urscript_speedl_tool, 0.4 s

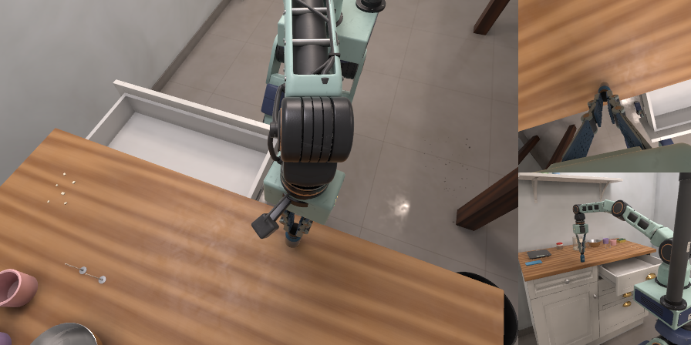R 45 518 184, 0 100 0, -90 0 44, 12. Camera 1514, -4 87 50, 100 4 0

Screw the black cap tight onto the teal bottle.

speedl(in_tool([0.001, 0.000, 0.002, -0.01, 0.00, 0.81]), a=5)
rq_move(233)
